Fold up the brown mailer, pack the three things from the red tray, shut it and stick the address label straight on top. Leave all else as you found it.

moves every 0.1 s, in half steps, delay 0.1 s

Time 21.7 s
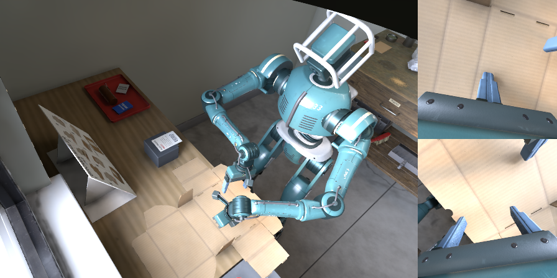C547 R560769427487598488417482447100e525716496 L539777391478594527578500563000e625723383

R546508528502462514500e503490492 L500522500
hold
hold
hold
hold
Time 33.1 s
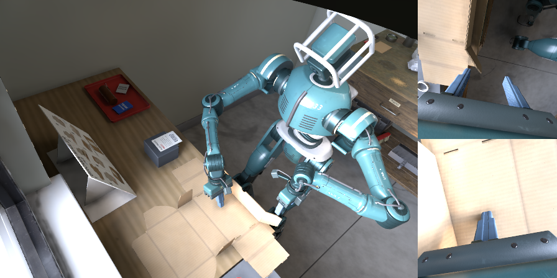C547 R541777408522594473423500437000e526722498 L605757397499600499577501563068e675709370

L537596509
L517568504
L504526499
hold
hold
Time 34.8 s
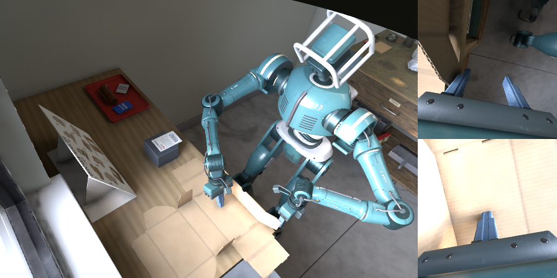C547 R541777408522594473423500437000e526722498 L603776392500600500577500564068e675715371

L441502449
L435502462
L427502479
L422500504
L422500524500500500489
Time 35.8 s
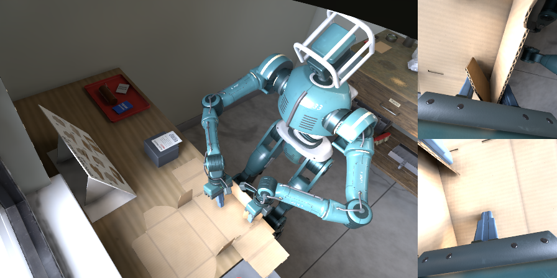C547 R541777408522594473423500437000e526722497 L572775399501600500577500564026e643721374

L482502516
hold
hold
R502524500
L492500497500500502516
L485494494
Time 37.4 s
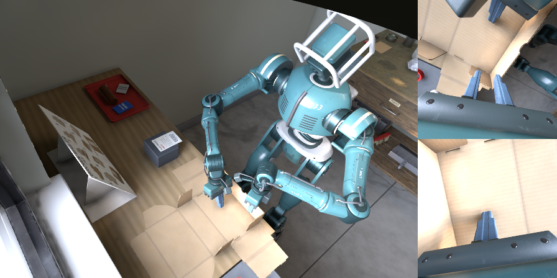C547 R541777407522594472423499436000e526722498 L566752390498600499546502589028e638710373

L460502443496428515500
L457502445496428515500
L454502443496430515500
L452506438496430517500
L445512434498430518500
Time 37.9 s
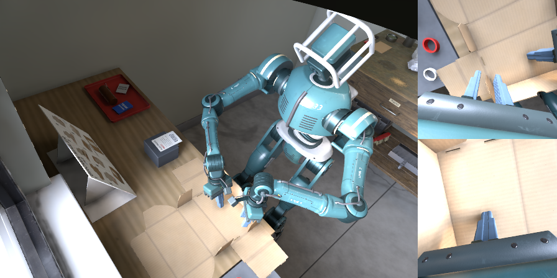C547 R541777407522594472423499436000e526722498 L555752375488599491482507598028e634711375

L441518429501430520500e468504514
L441520431502434518500e462498517
L462514454502458512500e473498511
Le495504505
L498502496
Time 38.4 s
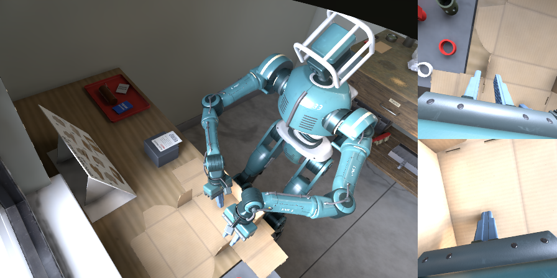C547 R541777407522594472423499436000e526722498 L543755361481597484436500577028e627712378

hold
L496506497
R502528504 L489524491
R502532504 L482546486500502500500
L482560488
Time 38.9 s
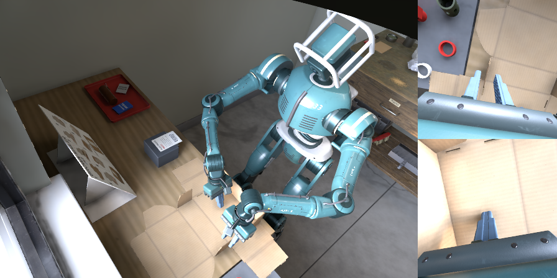C547 R541777407522594472423499436000e526722498 L541760359480597484437500577028e626714379

L487560492500504500500
L493540495
hold
hold
L498502496500500500495
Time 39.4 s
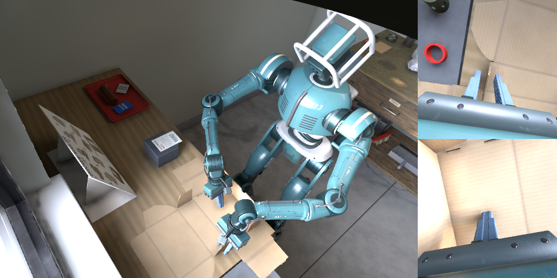C547 R541777407522594472423499436000e526722498 L540767358480597484438500579028e624717381

hold
L498502498500500500495
hold
L498502498500500500495
hold
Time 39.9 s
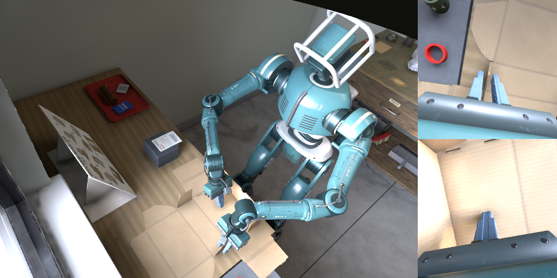C547 R541777407522594472423499436000e526722498 L540767358480596484438500579014e624717381

L498504496502500500496
hold
L498504498500500500497
hold
L501504496500498498500
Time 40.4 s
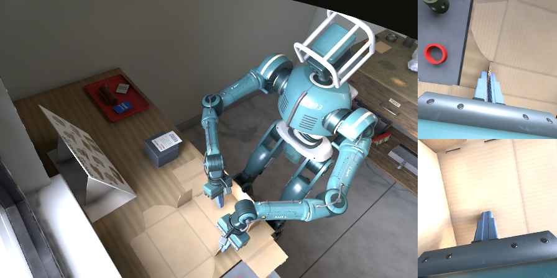C547 R541777407522594472423499436000e526722498 L539767359479596484438499579003e624717381

hold
L503502496500500498497
L511496505
L520488514
L529482524500500498504
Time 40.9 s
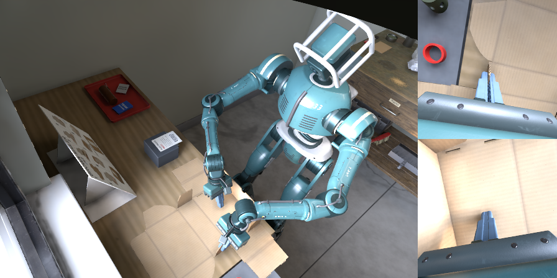C547 R541777407522594472423499436000e526722498 L541766360479596483437500578003e627717380

R501532504 L536482532
L541488537e540496481
L541498537
L539512537
L539522537503502496504
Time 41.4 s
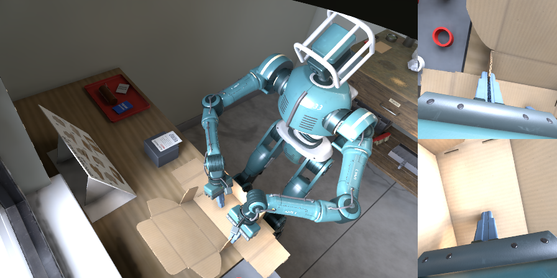C547 R541777407522594473423500436000e526722498 L551763367478596482437500578003e637718375

L539534535
L534544530
L527548525
L521550520
L514544514
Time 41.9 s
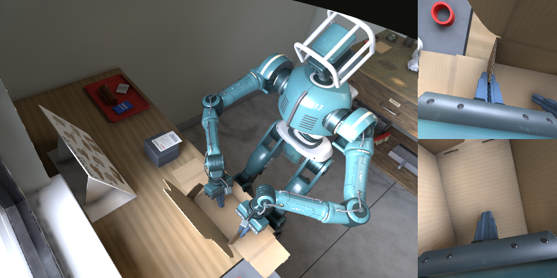C547 R541777407522593472423499436000e527723498 L558768373479596482437500578003e644721374

L507538509
hold
hold
hold
hold
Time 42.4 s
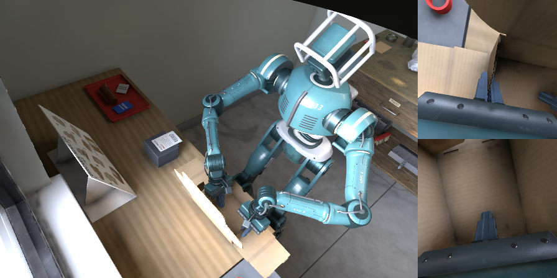C547 R541777407522593472423499436000e527723498 L560772375479596483437500578003e645722374

L505530505511502489490
R497524504 L512540513516502482500
R497480506506500501500 L510538513514502486500
R494430515508502503500 L505530507509502491500
R487390526510518503500 L503528506
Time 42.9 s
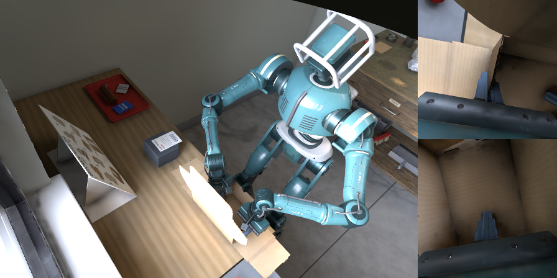C547 R541770409521594475423500436000e525719498 L562775376486598489437500578003e644723375

R477390543516536500500e471436524 L501528504
R463406557519552494500e469442538
R454422566519562488500
R446440569516568482500
R442454568512570480500
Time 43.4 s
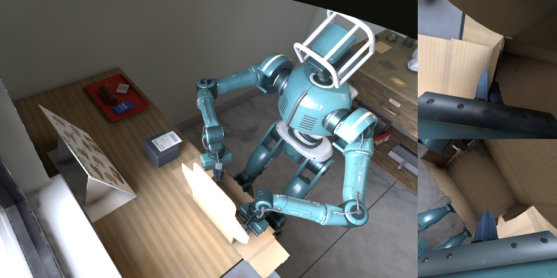C547 R532747424517596479403513478000e517707509 L562776377486598489438500578003e643723375

R440464568509572479500
R440470566509570477500
R440486564506568471500
R439500562504566465500 L500520500506500497500
R439510562501566464500e494510583 L502520500513500504500
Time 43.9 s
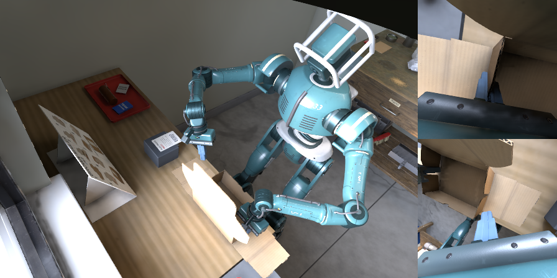C547 R516740442525593472415535539000e513708529 L562776377486598489438500578003e643723375

R439514562499562462500 L502518500519500510500e526506497
R440524564489546459500 L502518500524502513500
R440538564476528457500 L500518500524500515500
R454564548464512458500 L500518502524500515500
R475578525461504463500 L500516502524500513500
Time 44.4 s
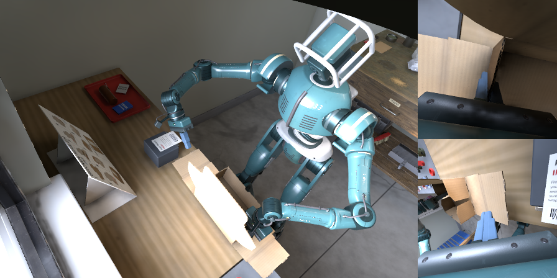C547 R502748458544573448453568556000e516716550 L562776376472596505440478577003e652725374

R507564491473500477500 L500516502517500508500
R528530464489500491500 L500516502508500501500
R531494460496500497500 L501516504499502492500
R523476471496500497514 L501516504490502485500
R519480475491500493500 L499518506483500480500
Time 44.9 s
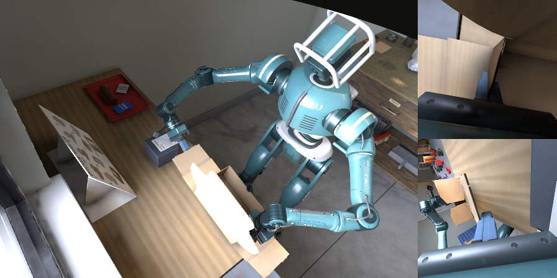C547 R507753452552558438462581545005e518723550 L562776376472596505440479577003e652725374

R524496469489500491527 L499518504479500476500
R529502462491500491500 L501518504479500474500
R537498455491500491523 L500518502481502476500
R546490446491500491500
R555488439491500493520 L502516500
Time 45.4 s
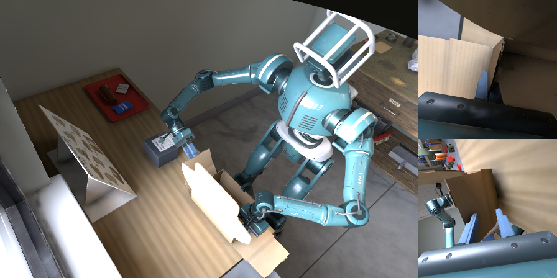C547 R516752441557548433469588537045e519727546 L561776377486598489438500578003e643723375

R556492434e500508468 L502516500501500494500
R552500437498500498520e497504464
R542510448
R533518459
R517514478
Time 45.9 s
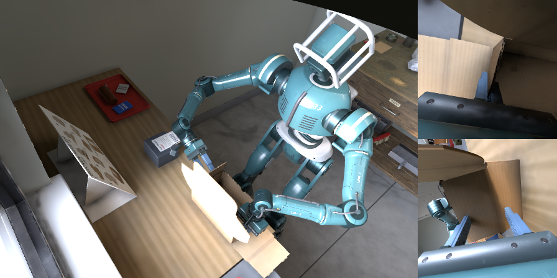C547 R527752428557546432470589535070e519730537 L561776377486598489438500578003e643723375

hold
hold
R497510494504500503497
R498514488509500507500
R500518488518500514492
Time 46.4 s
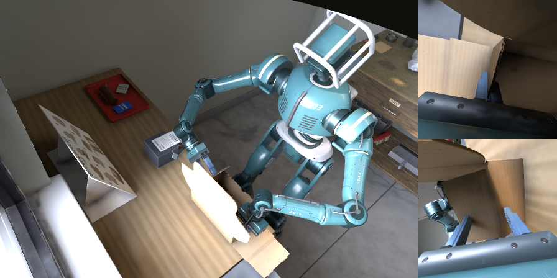C547 R528754426556550434467586538064e519730535 L561776377486598489438500578003e643723375

R503518490527500521488
R505520491538500531500
R505522491545500539500
R505522491552500542500
R505522491552500546495
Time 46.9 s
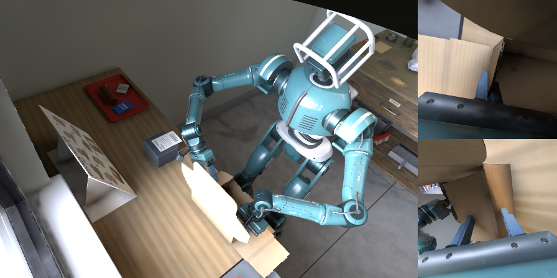C547 R530759424534585460445553565052e516718523 L561776377486598489438500578003e643723375

R501524494539502550500e503446431
R498530498522502550491e504462455
R496534502506502546500e502482482
R498536502497502539500e500494498
R500528500495502523500
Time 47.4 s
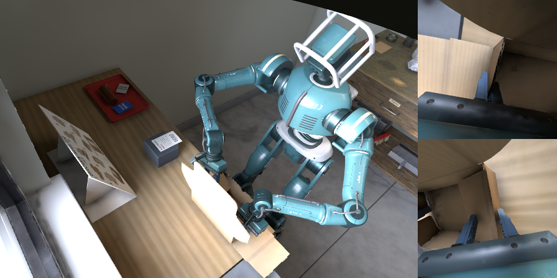C547 R529765424495595470433519572042e516709514 L561776377486598489438500578003e643723375

hold
R498506500
R498506500500498500497
hold
hold
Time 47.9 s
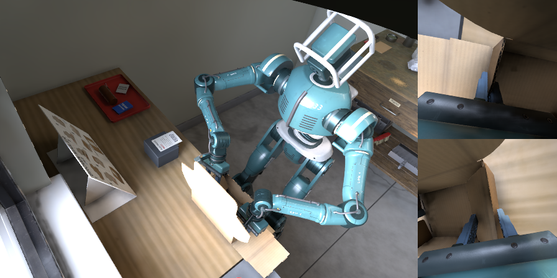C547 R529766424493595469433518572041e516709514 L561776377486598489438500578003e643723375

R496520502498502514500
R495534505496506531493
R497540504498508533500
R498536502505508524496
R496526502508506515500
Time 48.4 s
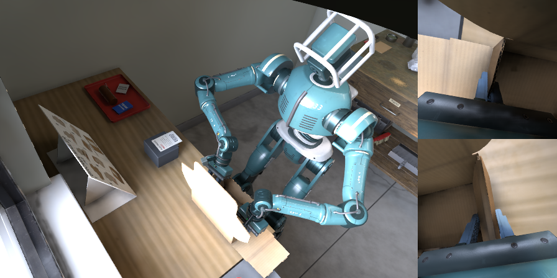C547 R528772425473591470434505575031e517711511 L561776377486598489438500578003e643723375

R496514502507504507469
R494504503504502503500
R493500505
R491500507
R493500507
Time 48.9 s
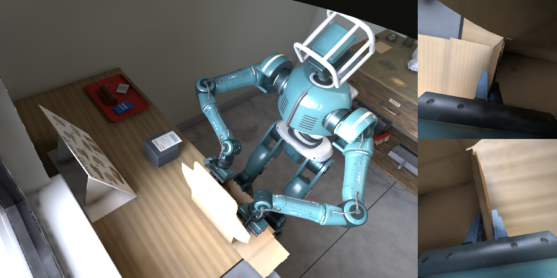C547 R527773427469591473436501577012e517711511 L561776377487598489438500578003e643723375

R496502502
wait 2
R498510500502500500497
R496518501
R496526502
R496532502500500498505
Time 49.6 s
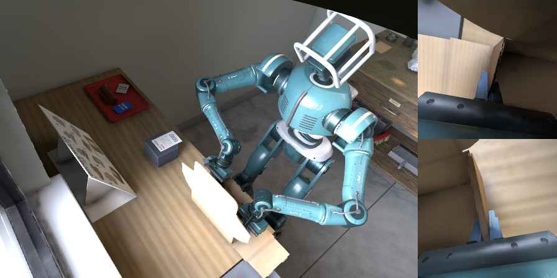C547 R527773427468591473436500576009e517711511 L561776377486598489438500578003e643723375

R496536502
R496534502
R496534502
R496536502
hold
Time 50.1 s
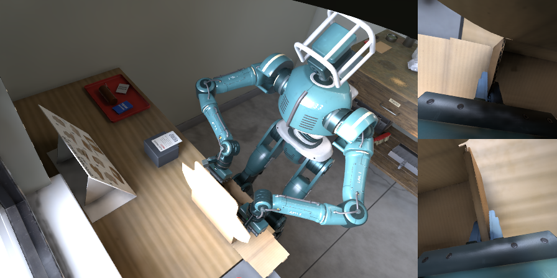C547 R527775427469591474436501577009e518712511 L561776377486598488438500578003e643723375

R496534501500498502500
hold
hold
hold
hold
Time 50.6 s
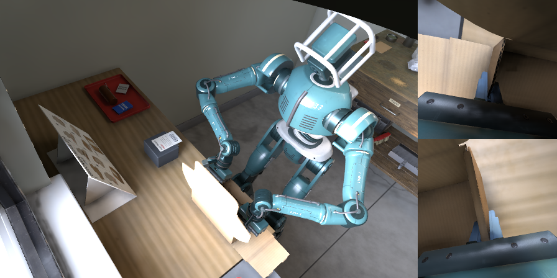C547 R527775427469592474436500576009e518712511 L561776377486598488438500578003e643723375

R496526501500500502490 L502510500503500496523
R498518500 L502498500
R498516500e500500500 L498448496
L493390491502500498487
L506378487507498505500
L528404482515498510500e544462480
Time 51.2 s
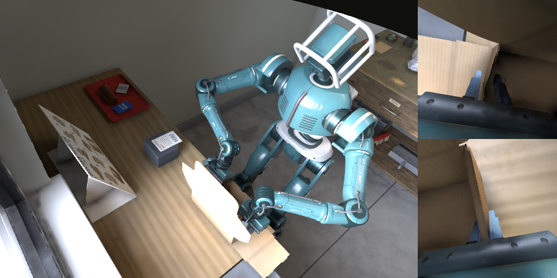C547 R527775427469592474436500577009e517712510 L561762376487599490437500578021e643717373

L554438467533498508500e568476481
L569464455547502504500e571488487
L573486442547504508500e574500493
R498516500498500500500 L570500435542502515500e572504497
R498516500493500495500 L567510427535500520500
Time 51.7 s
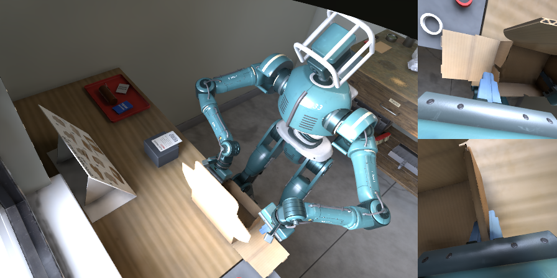C547 R527775427469592474436500577009e517712511 L579750364477594525440466572000e661714370

R498516500487500492500 L563516425531500522500
R498516500484500488500 L558528430536500528500
R498516500484500488500 L550540437541500533500
R498516498484500488500 L535562457541500535500
R498516498485500490500 L514574482536500532500
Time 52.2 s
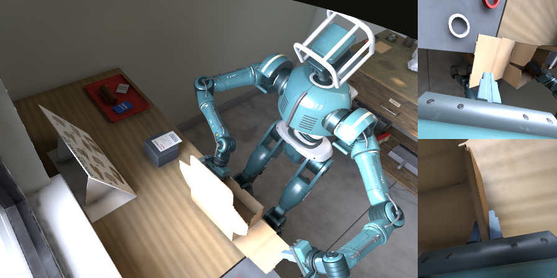C547 R527775428478590463436515575009e516714518 L593758347455571554454430554000e669720372

R498516498489500493500 L488560514523500519500
R498516498496500499500 L468530534
R500516498502500504500 L468490534502500502500
R500516498509500509500 L477464525504500503514
R500516498514500512500 L477458523509500507500
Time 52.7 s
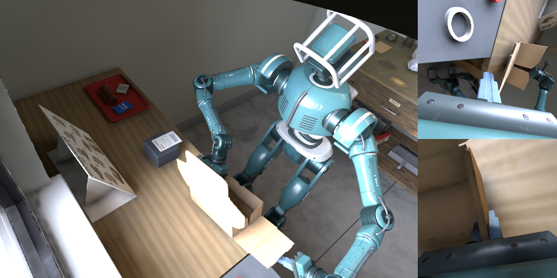C547 R527775428479590463436516575009e516714519 L588762353448559561462420546002e668725374

R500516498516500516500e509490461 L470466532511500509526e504496499
R500516498516500516500 L461470543511500509500
R498516498514500514500 L454470550511500509522
R498516498509500509500 L449472561511500509500
L448476565509500507520
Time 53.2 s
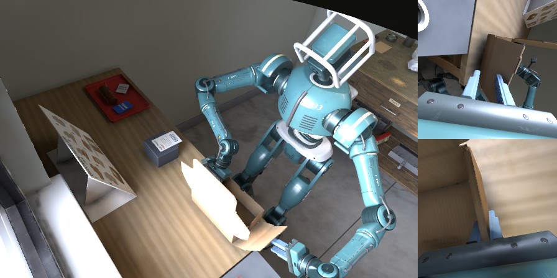C547 R527775427469592474435500576009e517711511 L578753365444549566468413538041e668726374

L446486565
R498516500500500502500 L447498561502500502520
L456512552
L467518539
L480512521
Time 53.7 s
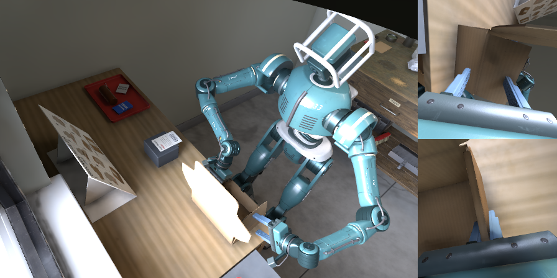C547 R527775427469592474435499576009e518711510 L566753380443546567470411535070e664730376

hold
L498504498
hold
L498504500498500498497
L494508503496500497500
L493514505493500493492
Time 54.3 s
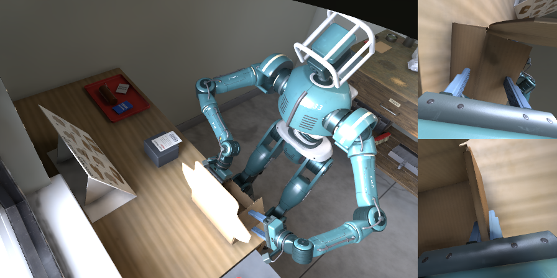C547 R527775427469592474435499576009e518711510 L565753381443547567470412536068e664731376

L493516505484500486500
L493520505473500477495
L493520505464500468500e480462484
L493522507455500461500
L493522507448500456500
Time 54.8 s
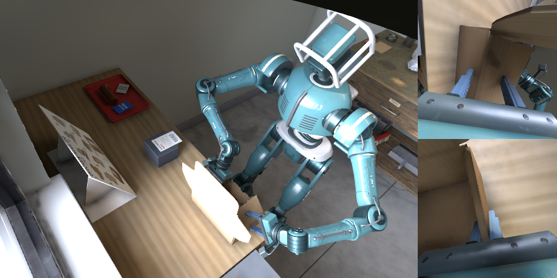C547 R527775427469592474435499576009e518711510 L564757382453570555455428553056e659724373

L493524507446500456500
L495526505446498469500
L496528501448496484495
L499532496454496500500
L501536494459496511489
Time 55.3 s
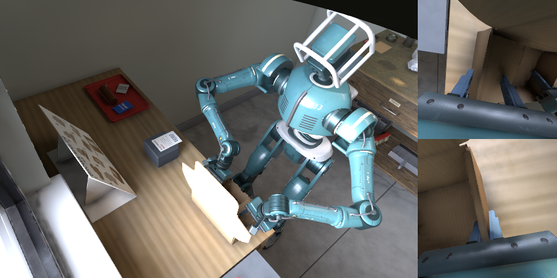C547 R527775427469592474435499576009e518711510 L563764383473596509439476576051e651718372

L505538491462496515500
L507542491461496513491
L505542493467494506500
L501538496476492499496
L501524496483492494500
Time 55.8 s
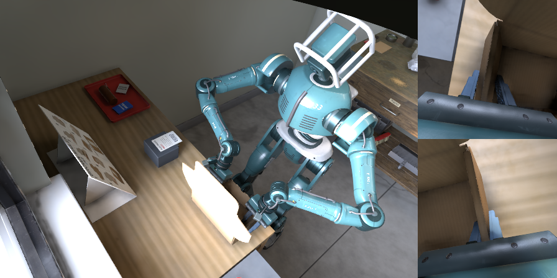C547 R527775427469592474435499576009e518711510 L564773382466591479437494577031e654722373

L501512494491496493469
L505504491495498495500
L508502487
L510502485
L510502485
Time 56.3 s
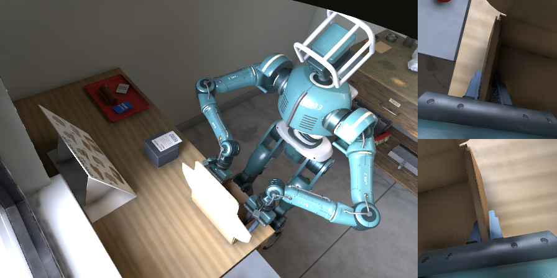C547 R527775427469592474435500576009e518711510 L565773381468591475435498576021e654722373

hold
hold
hold
L501512496500500500497
L501520496
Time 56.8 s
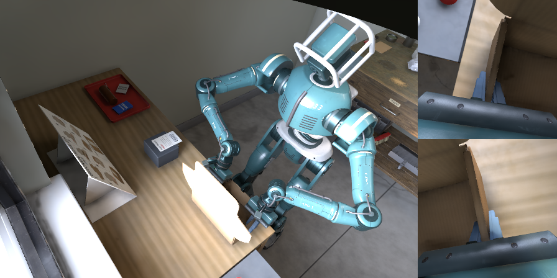C547 R527775427469592474435500576009e518711510 L566773380469591473435500576009e654722373

L501528496
L501536496502500498505e502504500
L503538496
L501534496
L501532496
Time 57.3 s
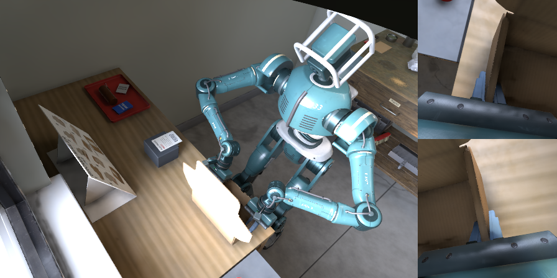C547 R527775427469592474435500576009e518712510 L566776380469591474436500576010e654722373

L501534494
hold
hold
hold
hold
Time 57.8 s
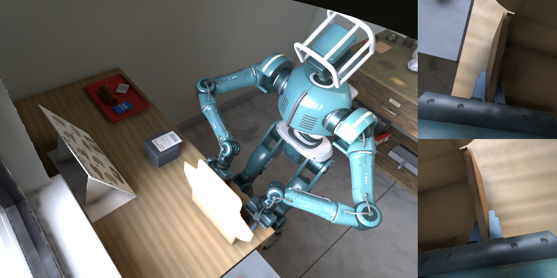C547 R527775427469592474435500576009e518712510 L566776380469591474435500576010e654722373

hold
R496514501500500502527 L501528494500498500527
R496506502 L501522494
R498488502 L501502496
R500462502 L504474498
R502422502502500498500 L506428499502500500500
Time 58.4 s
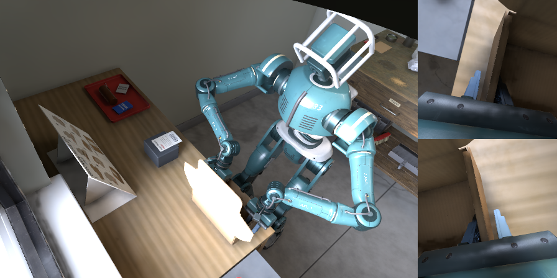C547 R527774428469592475435499576036e517710511 L566776380471592474435501576036e654722373

R507398509505498491540e491446509 L511390505507500495540
R505398522509496489540e490440515 L517386504509504491540
R501412536511492489540 L522402499509512489540
R508436562513474490540 L524432499505534493540e525462491
R517458587515456490537 L523458503502558500537
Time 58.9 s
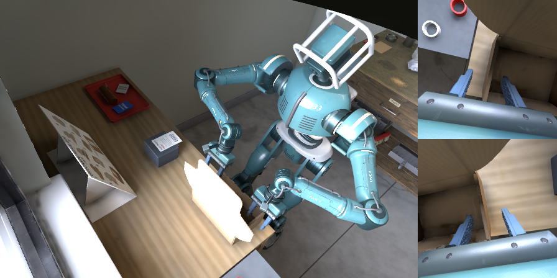C547 R528749436479596480429499570072e514697518 L571750380474595482443500582072e656711370

R523476602515448492500 L523478507500570502500
R526482606515446492500 L521484505500572502500
R526484608517446492500 L521486505501572504500
R526484608517446492500 L523486505501572504500
R528484609517446492500 L523486505500572502500
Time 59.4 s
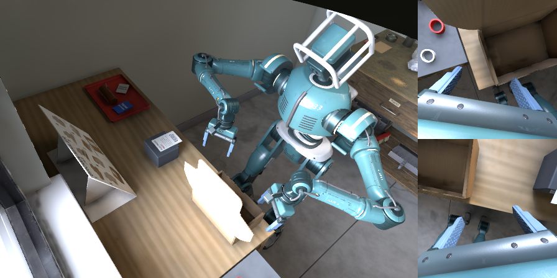C547 R534744460492599486406497534100e512695541 L576745382467594500498499600100e667708369

R527484601515448492500 L521486507500572502500
R516492564511466495500 L521486505499574504500
R505498526 L521488505499568504500
L514494502500544502500
hold
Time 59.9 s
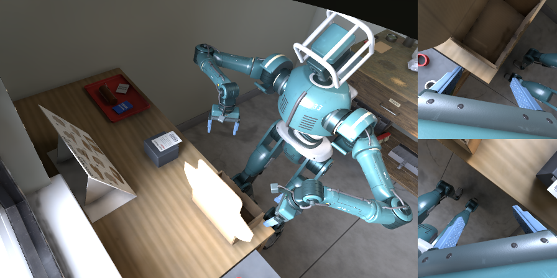C547 R538741477499600493400500504100e514695551 L582741383470593520556500583100e670708370

L500500500
hold
hold
hold
R502500500 L500500502
L502500504
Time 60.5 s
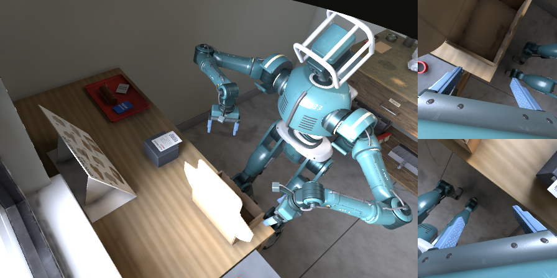C547 R538741477500600494400500505100e514695551 L582741383471593521559500581100e670708370

hold
R500500502
hold
hold
B500499502
B501495507
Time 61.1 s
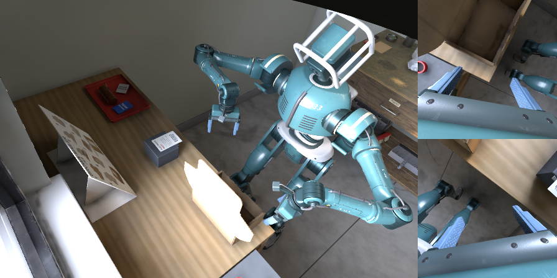C547 R539741477500600494400500504100e514695551 L582741384471593521559500581100e671708370

B502489515
R498500500 B503483523
B503478531
B504474538
B506471543
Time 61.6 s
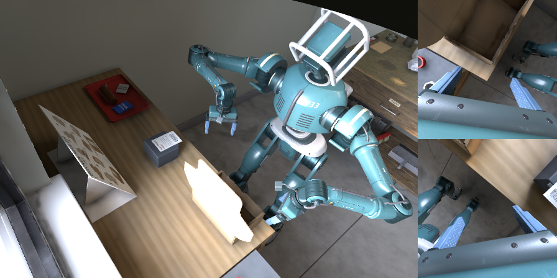C547 R534741474500600494400500495100e502695546 L586741385469593518551500586100e675708380

B507467548
B507465551
B507463554
B507463554
B507463555
